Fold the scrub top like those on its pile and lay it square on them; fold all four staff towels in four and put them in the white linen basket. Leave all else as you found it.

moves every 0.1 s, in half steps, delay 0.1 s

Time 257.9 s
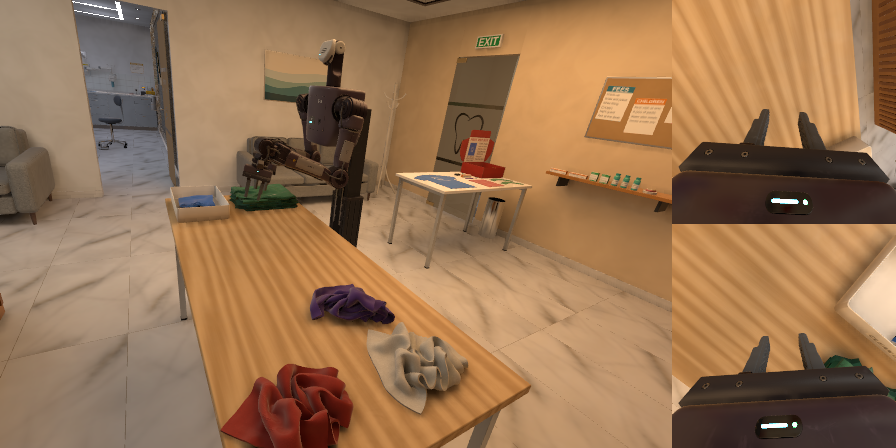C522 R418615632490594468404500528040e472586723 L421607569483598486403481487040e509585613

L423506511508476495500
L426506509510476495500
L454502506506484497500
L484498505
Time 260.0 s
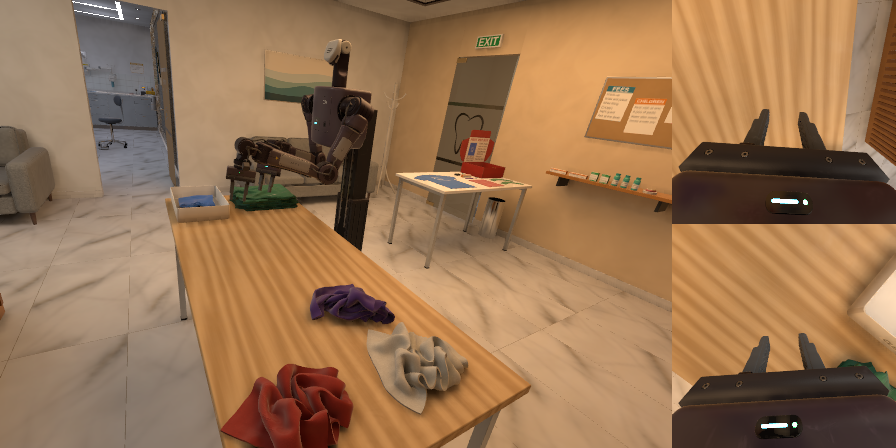C522 R427615624490594467404500529040e483586713 L412609562489599490406487470040e500579597

B492540493
B491544493
B490548492
B489551491
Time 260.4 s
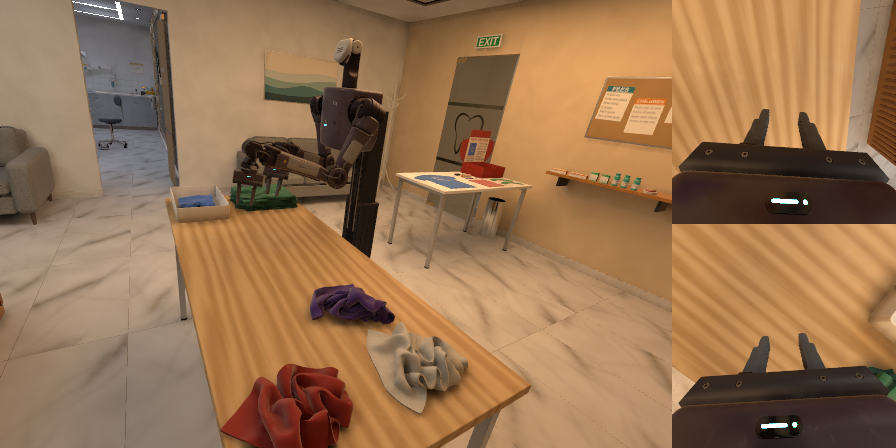C522 R437615613489594468405500531040e493586703 L421609552489599490405487472040e508579587

B489554491
B489558491
B488560490
B487562489
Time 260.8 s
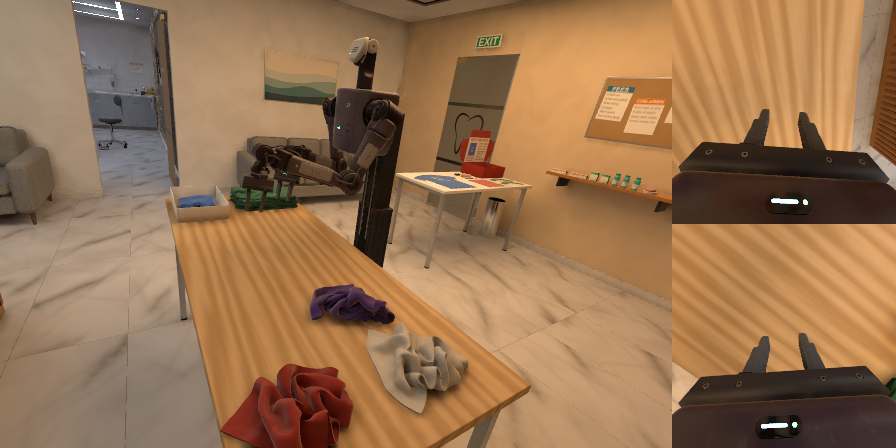C522 R452615597488594468406500534040e510586686 L435609536489599491404487474040e522579569

B487564489
B487565489
B486566489
B486567489
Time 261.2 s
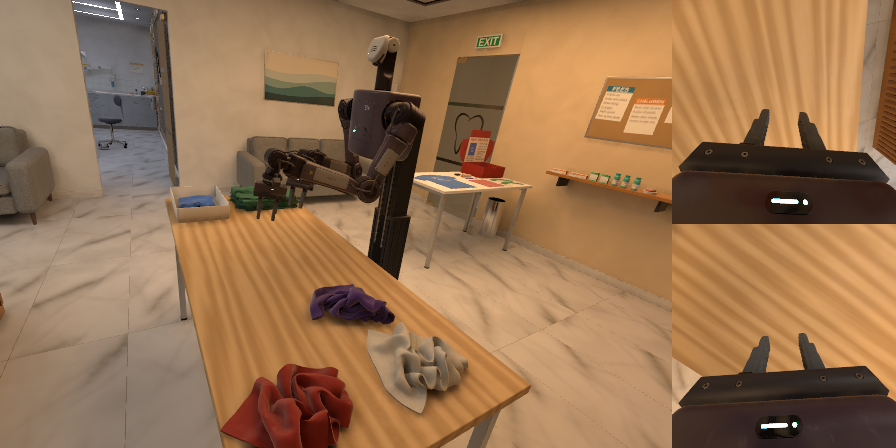C522 R471615575487594469407500538040e535586659 L452609515489599491403487478040e542579542

B486567489
B486567489
B486567489
B487566489
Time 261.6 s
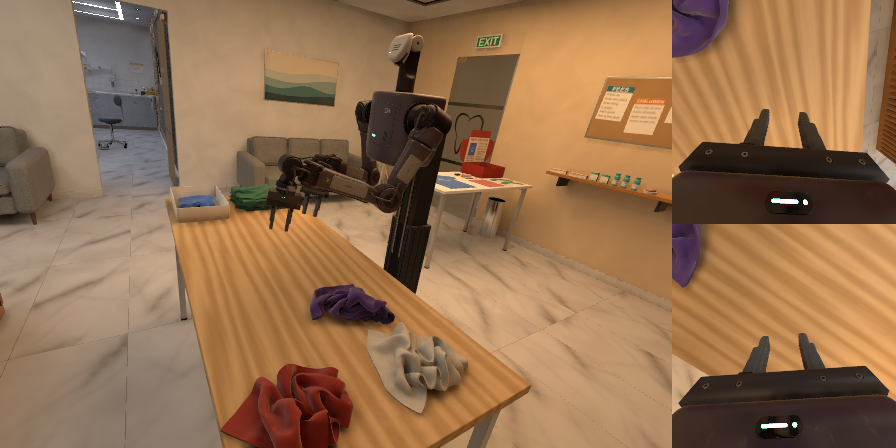C522 R489615554486594469409500541040e555586636 L467609494488599492403487481040e558579519

B487564489
B487563489
B488561489
B488558490
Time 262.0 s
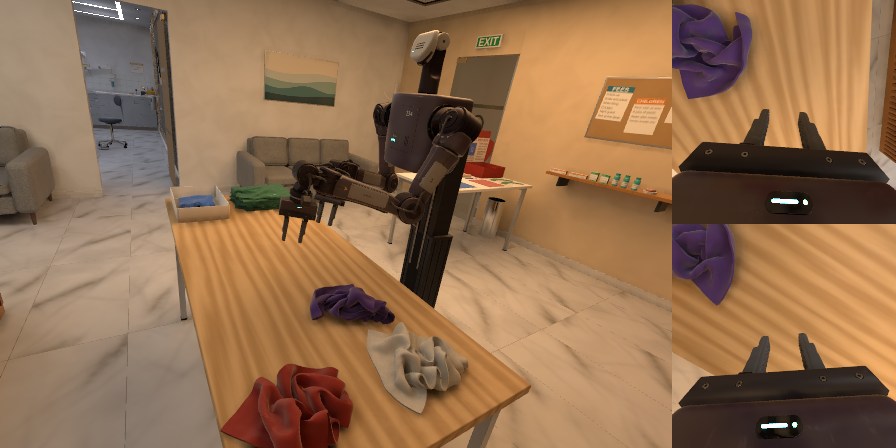C522 R504615534485594470410500544040e573586614 L480609475488599492402487485040e572579496

B488555491
B489553491
B490549492
B491545492
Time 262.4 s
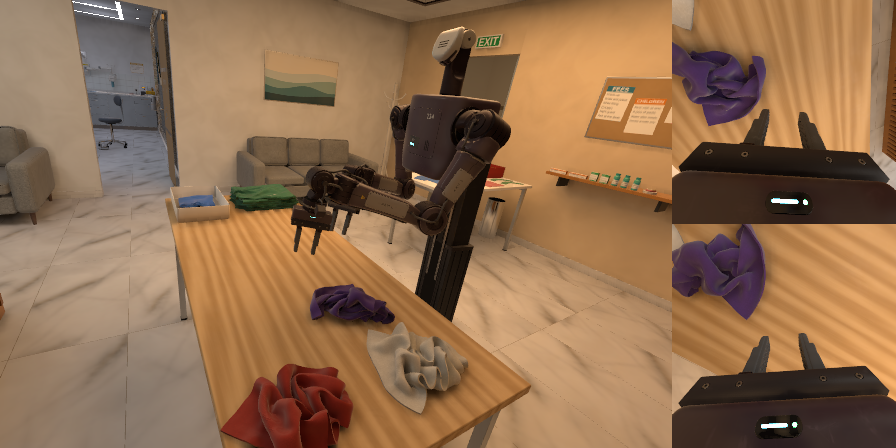C522 R515615518484594470411500546040e584586599 L490609460488599492402487487040e581579482

B491542493
B492538494
B493533495
B494528495
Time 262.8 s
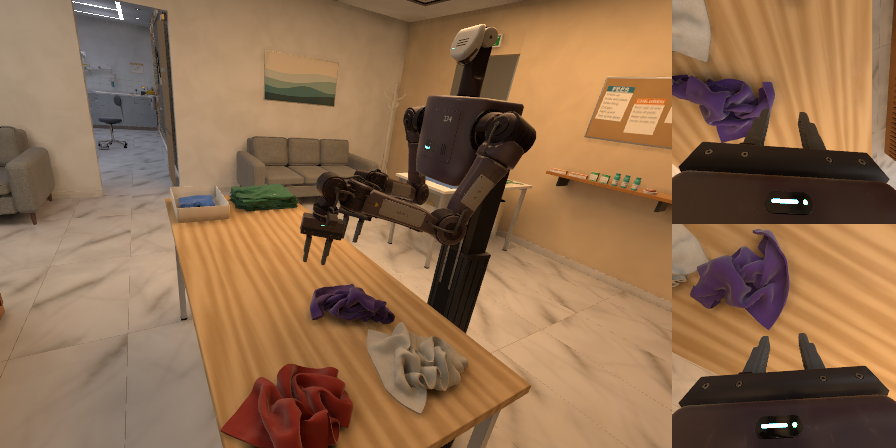C522 R524615505484594470412500548040e595586584 L497609447488599493401487489040e589579466

B495523496
B496518497
B497514497
B498509498
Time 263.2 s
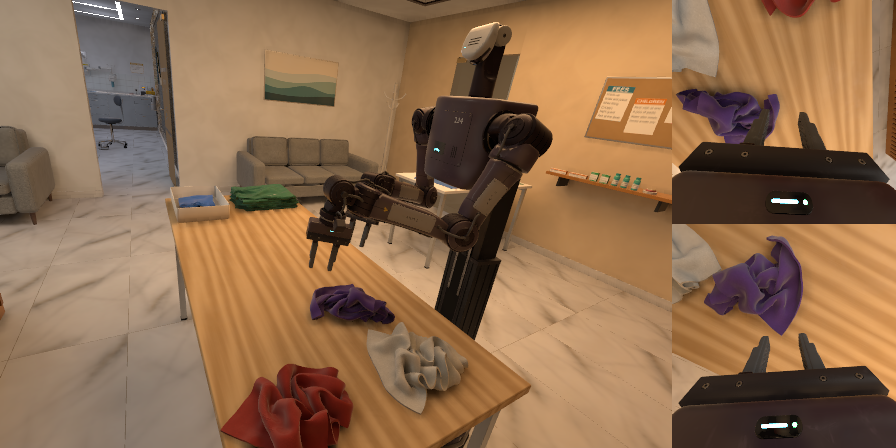C522 R529615497483594471413500549040e603586573 L502609440488599493401487490040e595579456

hold
hold
hold
hold
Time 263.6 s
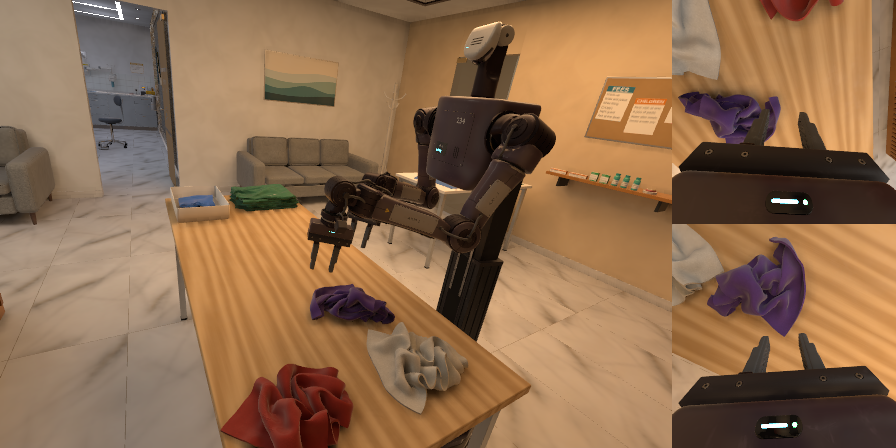C522 R529615497483594470413500549040e603586573 L502609440488599493401487490040e595579456

hold
hold
R502518498502512496500 L507516507500494502505
R500538498503522492500 L512532517500486504500
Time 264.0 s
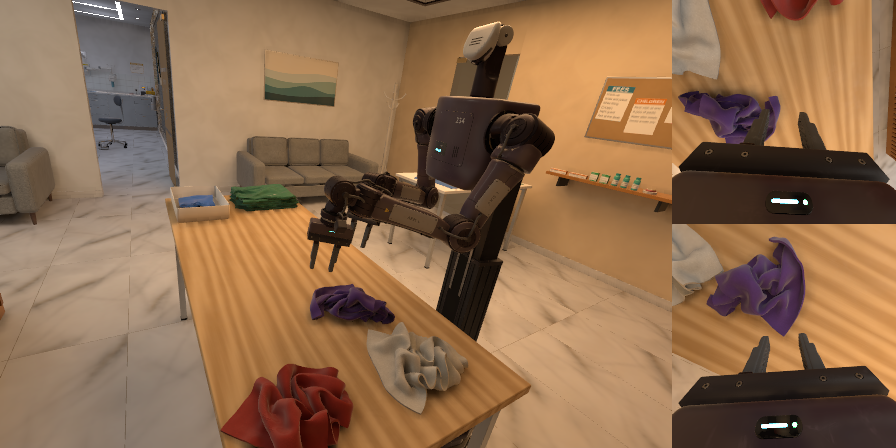C522 R529617497484594472415501552040e602586573 L502610440487599493402486489040e596579456

R500546498505526491500 L512538519501484506500
R502544498505528491500 L510538517501484506500
R500542498505528491500 L507538515501484506500
R500540496505528491500 L507538513501484506500
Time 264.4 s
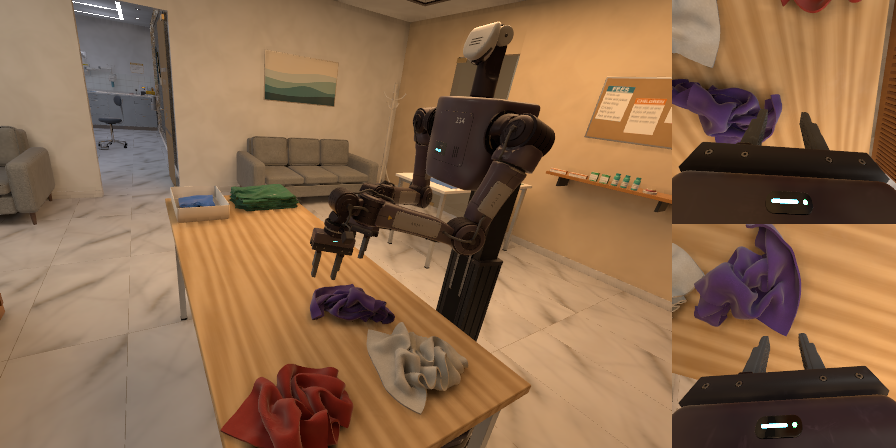C522 R529626496485596478425503566040e597587575 L504618443485598492404483478045e600581457

R502540498505526490500 L507538511501484506500
R502540498505526490500 L507538511501484506500
R502538498505526491500 L505536512501486506500
R502536498505526491500 L503536510501486506500
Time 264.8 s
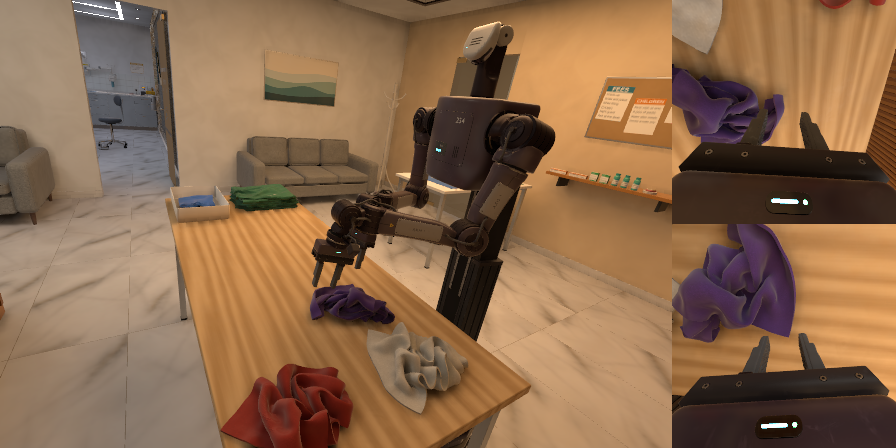C522 R529635495488598485441505581040e593587574 L505627446481598490408479466045e604583459

R502534500505528491500 L503536508501484506500
R502534500503528492500 L503538506500484504500
R500534500503526492500 L502536502500484504500
R502534500505524491500 L502536502501486506500
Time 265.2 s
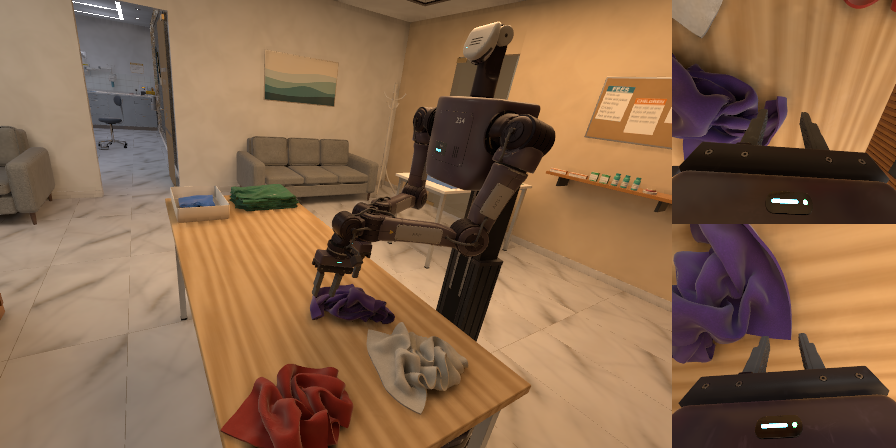C522 R529643495492599490459506591040e591587570 L505635447479597488413476456045e606584462

R502532500503516494500 L502536502500492504500
R502530500 L500536500
R502530502 L496536498
R502528502 L494536499
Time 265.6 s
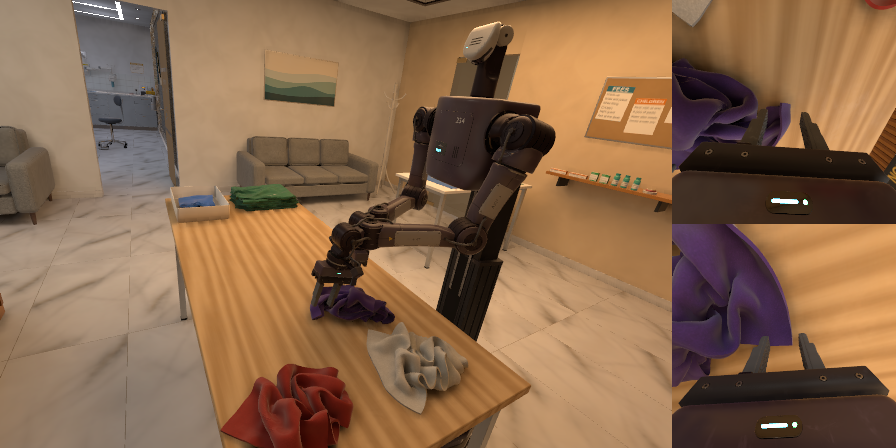C522 R529651495495600493469505595040e590587567 L505644447478597487416475451045e606584465

R500526502 L494534497
R500524502 L493532495
R502514500 L494518497
hold
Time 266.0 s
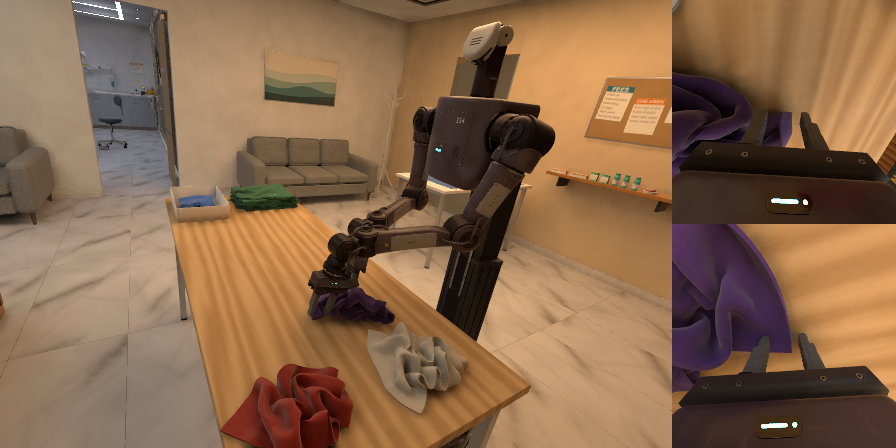C522 R529656495495600493468505595040e591587565 L503652446478597487416475451045e602582467

hold
R502502502 L502498502
hold
hold
L502498500
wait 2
R502504502500500500494 L502502500500498500492
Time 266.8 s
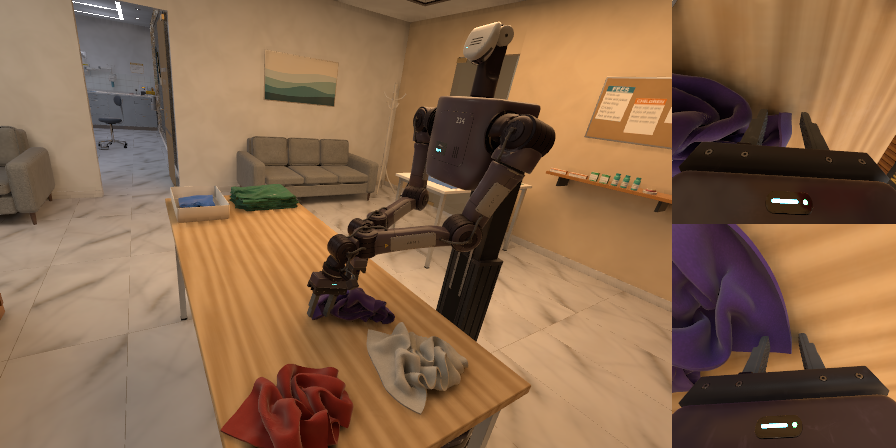C522 R529656495495600493468505595040e591587565 L503652446478597487416474451045e602583467

R502504500500500500488 L502506500500498500485
L502504502
R504504496500500500482 L502502502500500500478
R505504493
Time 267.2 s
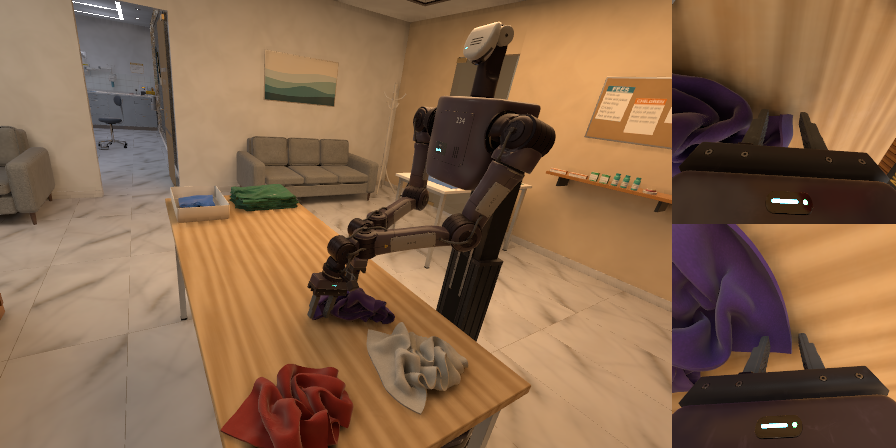C522 R529656494495600492468506595025e591587565 L503653446478597487417474451028e602582467

R506504495502500500490 L502498500500500500487
R506504495
R504504498502500500492 L502498502498500500492
R506504495500500500492 L502498500498500500492
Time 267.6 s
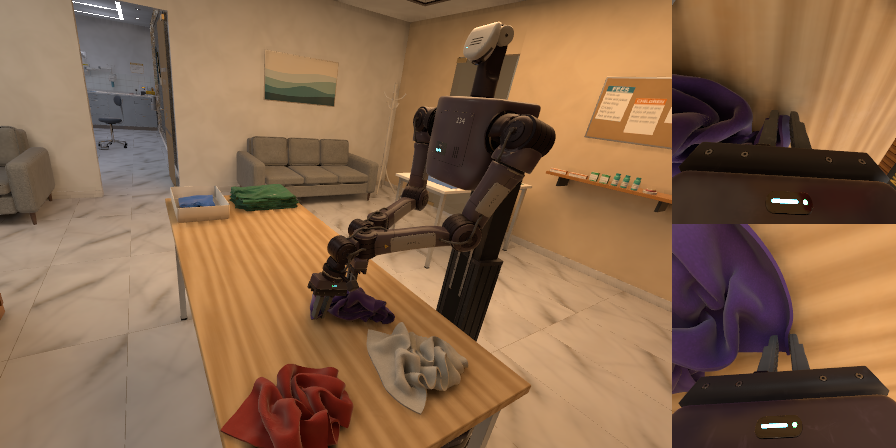C522 R529656493495600493469505595007e590587564 L503653446478597487417474451005e602582467

R508506495 L500500500500500500495
R507506493
R507506493 L502498500
R506504495
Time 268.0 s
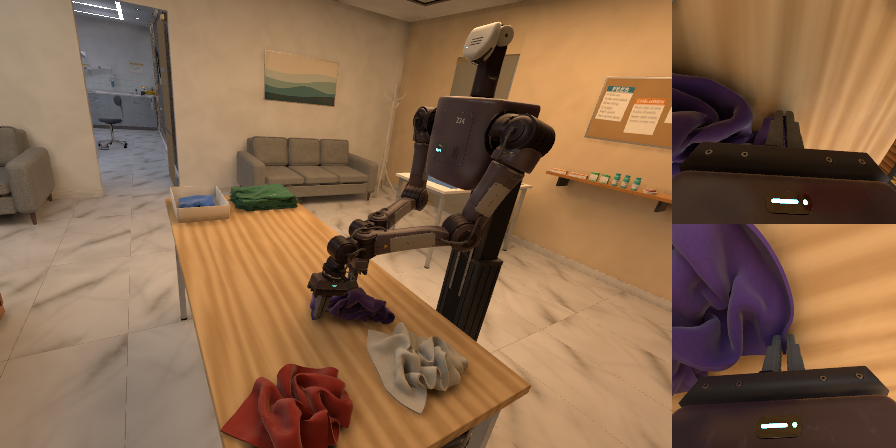C522 R529656491495600493469506595007e590586563 L503653446478597487417474451003e602582467

R506504497 L502498500
R506506497
hold
hold
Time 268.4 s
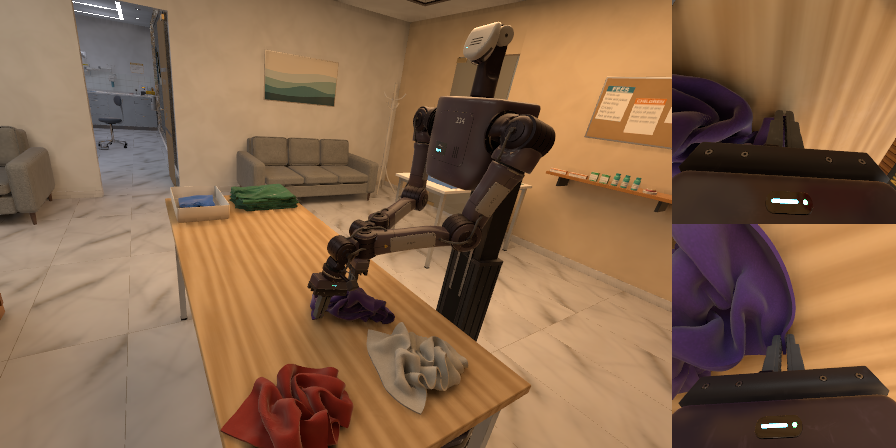C522 R530656491495600493469506595007e589586563 L503653446478597487417474451003e602582467

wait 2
Re505498488
Re508498481
Re510496479
R502494504502494502500 L500488500500502500500
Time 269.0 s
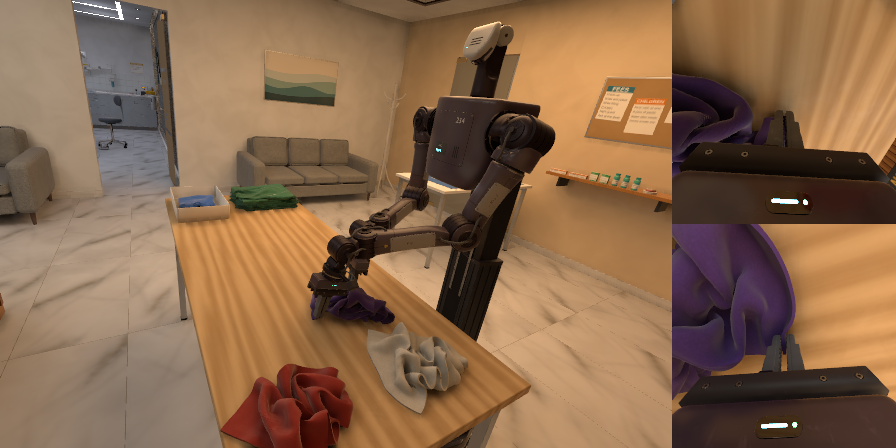C522 R530656491495600492469506595007e591586561 L503653446478597487417474451003e602582467

R499468506503480506500 L498464500498506500500
R495446510503470508500 L496442502498508500500
R493434513503466510495 L496434504498508498500
R491434513503466510500 L497436506498508498500
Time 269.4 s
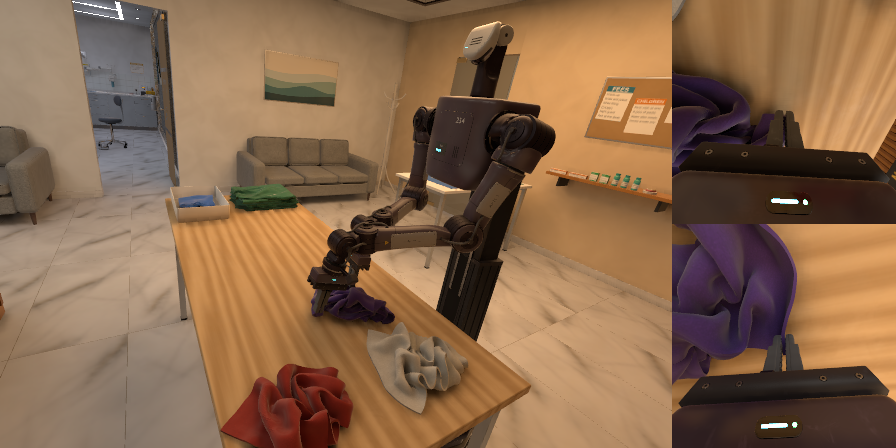C522 R529650491493599493457503590005e589587565 L502646446477597487415474454003e603583466

R487436513501466510500 L494440505498510498500
R485438513501466508500 L494442505498510498500
R483440514503466508500 L496442504498508500500
R481442516503468512500 L499444506498508502500
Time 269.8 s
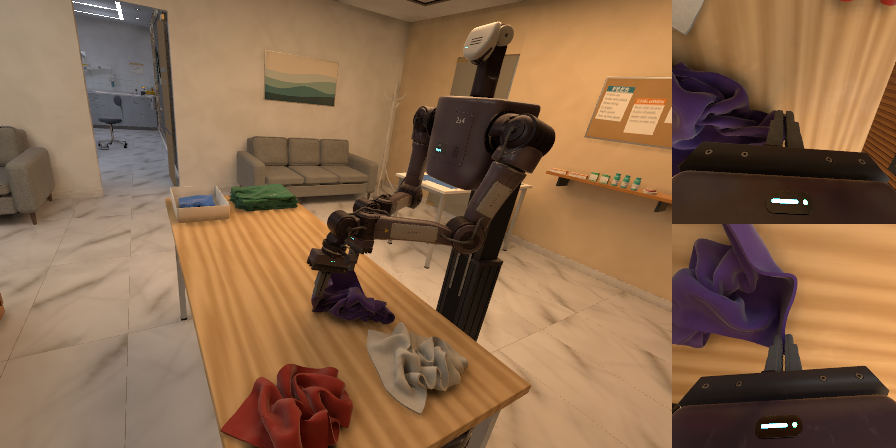C522 R526634495487599492432497574003e585587572 L501631447478597487412474461003e602582461

R480444518503470514500 L499448508496504504500
R478446520503470516500 L499450508495502509500
R474446520501470516500 L499450508493500511500
R470448523501470516500 L501452508493500509500
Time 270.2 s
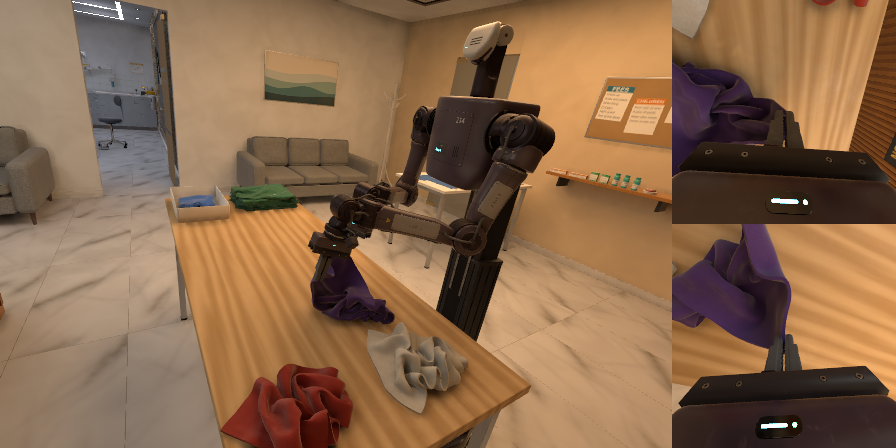C522 R521622498479597490418488556003e582586578 L500620448473595485412469464003e603582457

R466450525501472516500 L499454510495500509500
R464452525502472518500 L499454510495500510500
R462452525504470518500e497500506 L501454510493500511500
R460452526503470516500e500502498 L501456512493500511500
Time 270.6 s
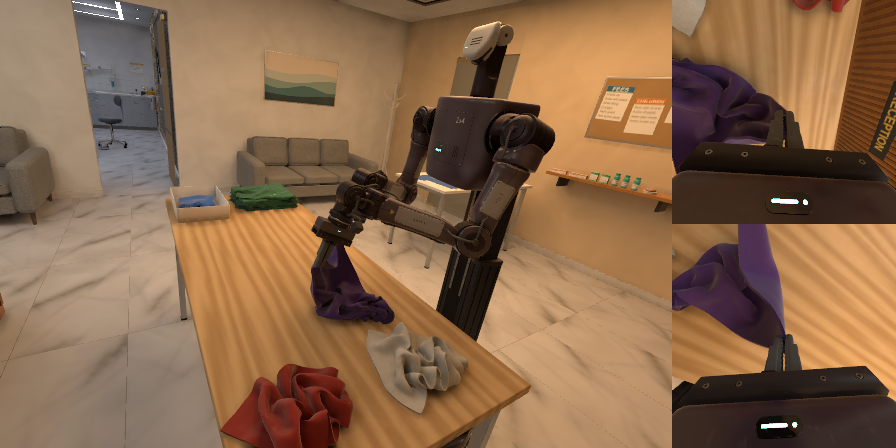C522 R514612503471594486411478539003e582586580 L500611450467593481414462465003e603581452

R458452524501472516500e507502487 L501456512495502510500
R460452522502472518500e512502481 L501456512495500510500
R460450522502472518500 L501454512495500510500
R460452520504472518500 L501454512495500510500
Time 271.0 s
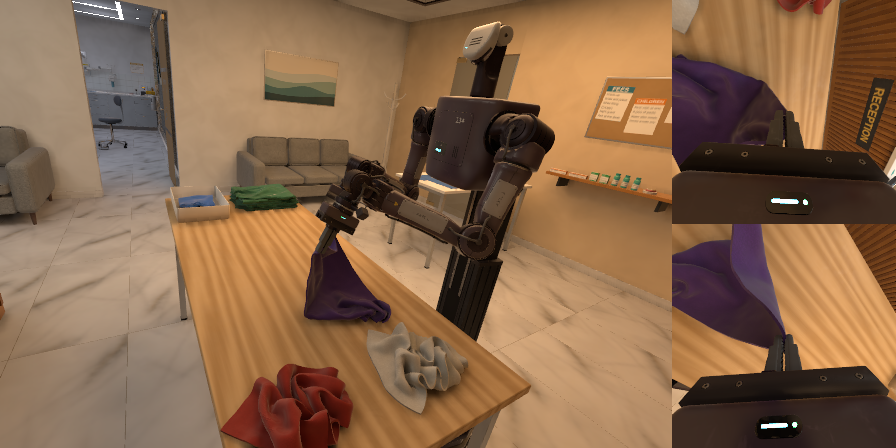C522 R503601509462590479408465516003e585587576 L500600453460588476418454467003e602579444

R457454518506474520500 L503454514495496510500
R455452516508474519500 L503454516497494512500e492486473
R455452512510476519500 L501452516499494512500
R453452510510476521500 L503452516499494512500
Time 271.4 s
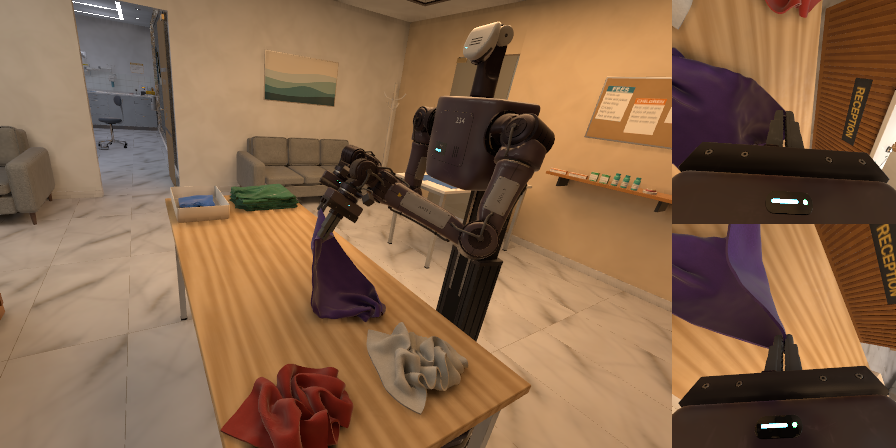C522 R493590512455586474412452496003e584587570 L500590456453584473423446467003e600575437

R451454510508476521500 L504454518497494512500
R449454509508476519500 L506454520497494512500
R448452507508476521500 L506452520499494512500
R446452507508476521500 L506452520499494512500
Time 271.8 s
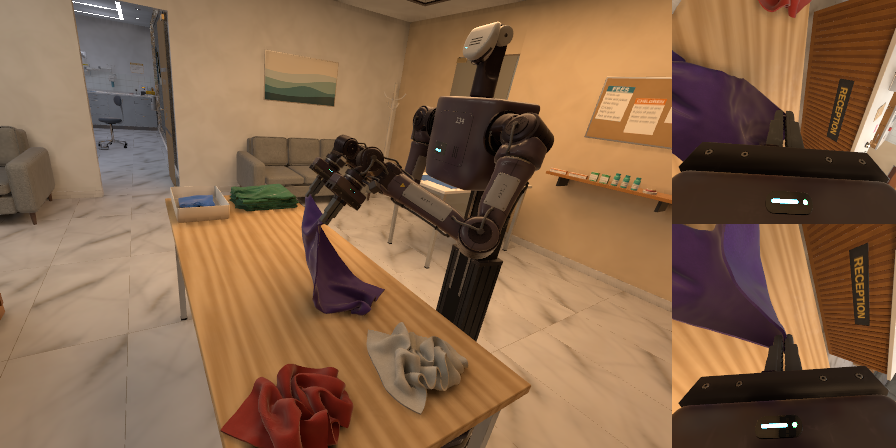C522 R482580514447580471423441477003e579585562 L500580460447579469430439464003e596569430

R444454505508476519500 L508454519497494512500
R454462504508480517500 L506460518497496510500
R478478502 L503478510
R496492502
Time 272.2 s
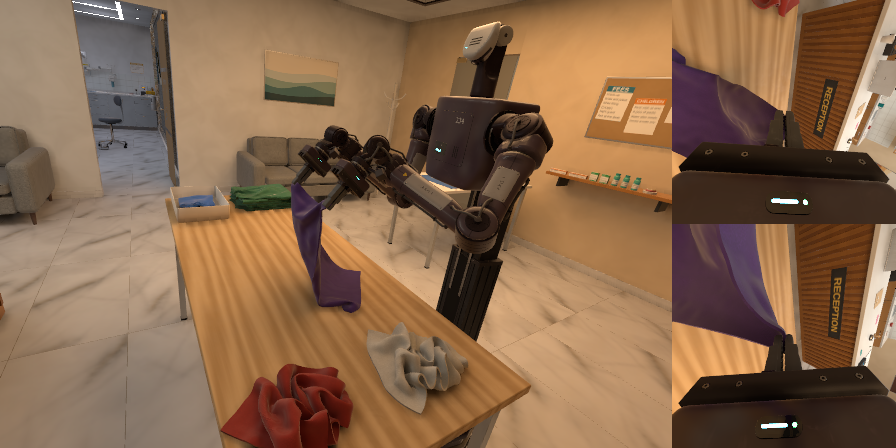C522 R471572515442575467436433462003e573582555 L501572463442574466436433463003e591564426

hold
L504498502500500502500
R502500500500498500500
R502500500
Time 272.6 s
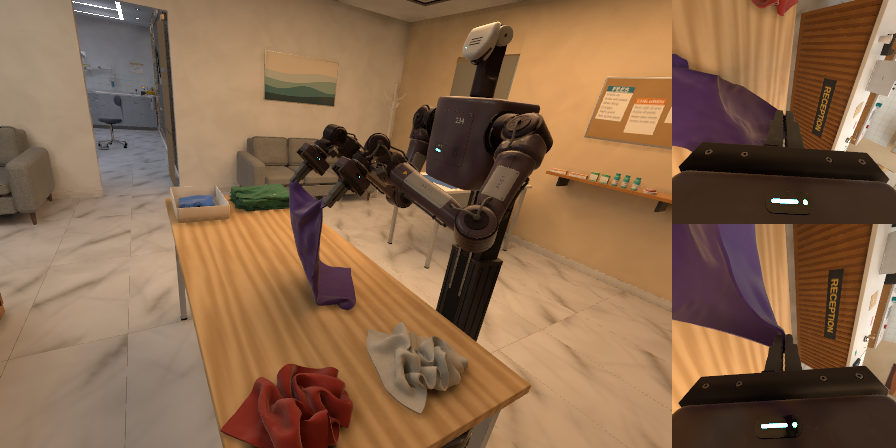C522 R471572515442574467436433462003e573582554 L501571464442574466436433463003e592564426

hold
hold
hold
hold
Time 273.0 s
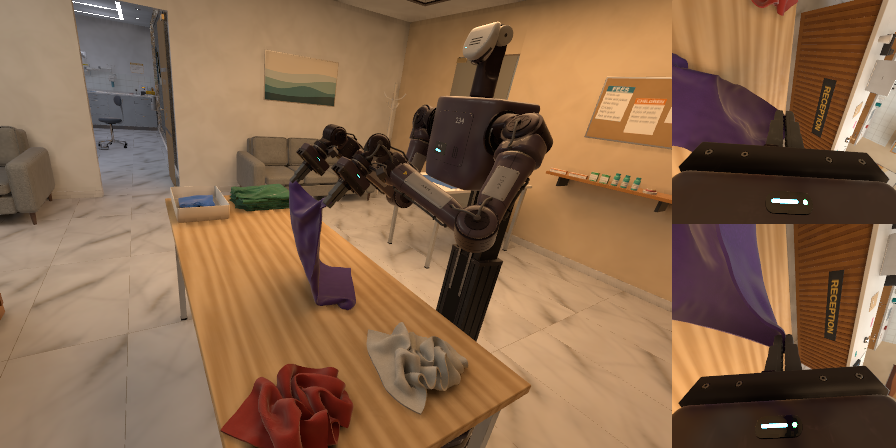C522 R471572515443575466436433462003e573582554 L501571463442574466436433463003e592564426

hold
hold
R502492502 L502494500
R502478502e496482504 L502480500e498484504
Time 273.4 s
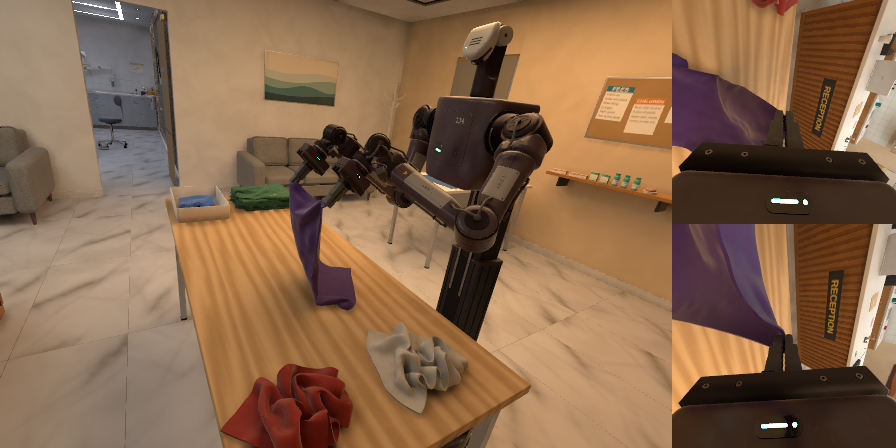C522 R471572515443575466436433462003e573582554 L501571464442574466436433463003e592564426

R502462500e496464504 L502462502e498466504
R504452502e494456503 L504450502e496458504
R504450502500500502500e492456499 L504448502e496460504
R502454500e494456499 L502454502e499462506
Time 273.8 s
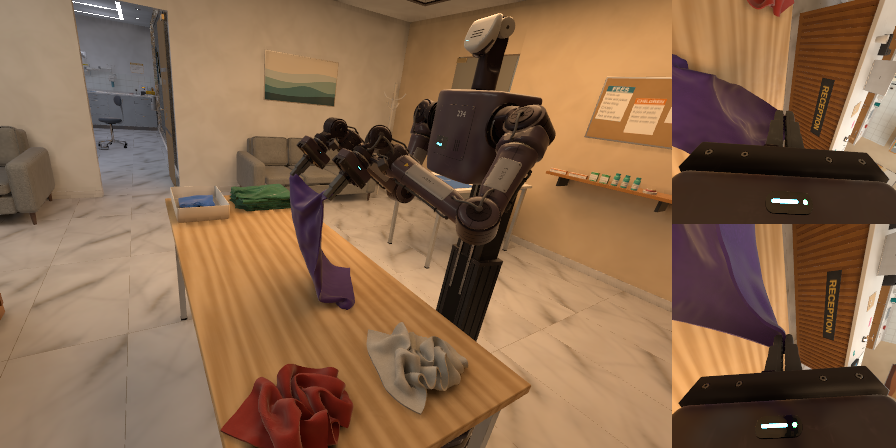C522 R471563515443575466436433462003e573574554 L501563463442574466436433463003e591555426

R500460500e496458500 L502460502e501462506
R502470502e502460504 L502470500e502464504
Re502476504 Le502480504
hold
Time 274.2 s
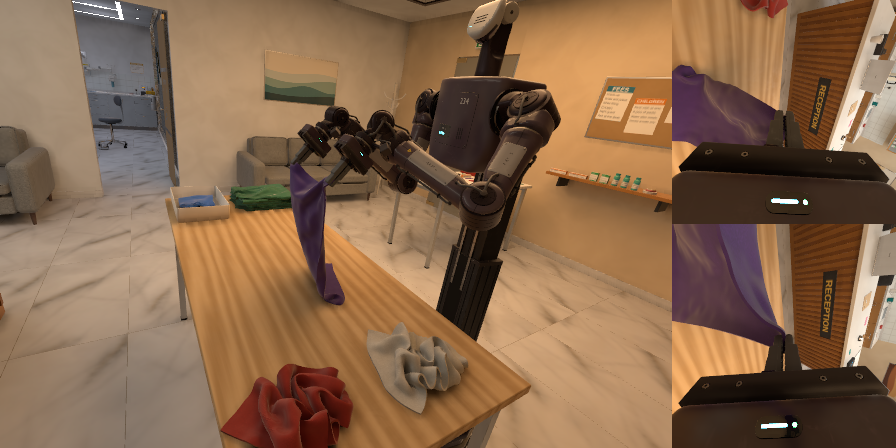C522 R471555515442574466436433462003e574566554 L501555463442574466436433463003e592548426

hold
R500496500
hold
hold
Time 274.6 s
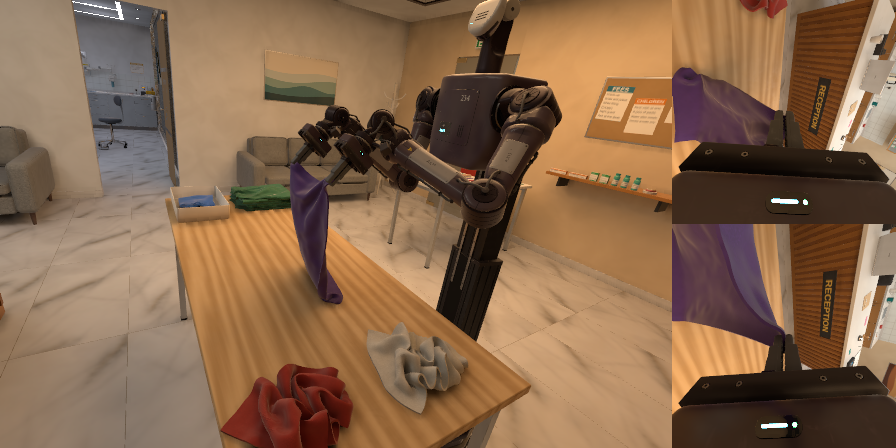C522 R470556515442574466436433462003e573566554 L501556463442574466436433463003e592548426

hold
hold
hold
hold
